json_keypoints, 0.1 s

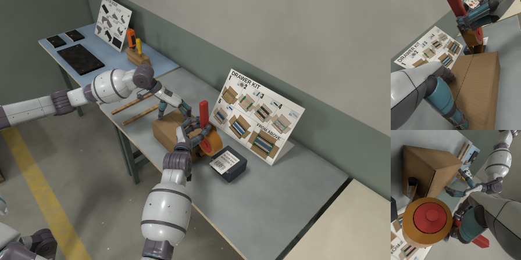R 883 -216 240, 100 3 0, -3 99 -14, 15, tips 22 39 153, 30 74 154, 6 74 155. L 883 9 123, 2 -1 -100, -71 70 -2, 112, tips 21 8 154, 30 -124 154, 6 -124 154. Base. Camera 361 -809 1009, 44 55 -71, 78 -63 0
{"right": {"points": [763.1, -219.1, 240.0, 883.6, -233.2, 242.0, 882.6, -198.3, 237.3], "thumb": [21.7, 38.5, 153.0], "index": [30.1, 74.4, 154.4], "middle": [5.6, 74.1, 154.6]}, "left": {"points": [880.3, 10.1, 242.7, 836.1, 54.8, 121.2, 930.0, -37.4, 124.3], "thumb": [21.3, 7.8, 153.5], "index": [30.1, -124.3, 154.2], "middle": [5.8, -124.1, 154.3]}, "base": [0.0, 0.0, 0.000]}

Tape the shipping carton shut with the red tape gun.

{"right": {"points": [764.5, -211.2, 240.3, 884.8, -218.0, 239.8, 884.2, -197.5, 238.6], "thumb": [23.2, 74.5, 138.1], "index": [28.7, 51.3, 145.5], "middle": [6.3, 60.4, 148.4]}, "left": {"points": [882.5, 11.7, 232.9, 838.9, 54.8, 111.4, 930.9, -34.8, 114.4], "thumb": [21.3, 4.9, 154.2], "index": [30.2, -124.4, 154.2], "middle": [5.4, -124.2, 154.8]}}
